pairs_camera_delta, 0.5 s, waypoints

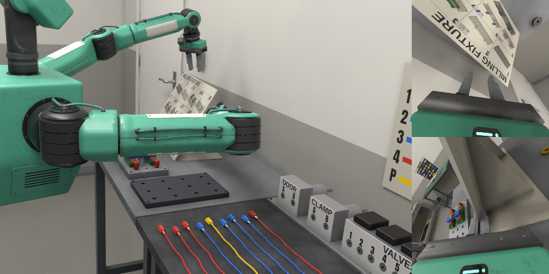R -63 -12 1584, -56 23 80, 79 44 43, 3. L -45 -292 1831, 9 87 48, -81 -22 54, 37. Base. Camera 549, 6 -96 -29

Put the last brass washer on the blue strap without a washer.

R: position x=-10 y=+2 z=-4 rotation rx=-0.5 ry=-0.6 rz=+0.1 grip=+37 | L: position x=+0 y=+0 z=+0 | base forward=+0 left=+0 turn_left=+0.0
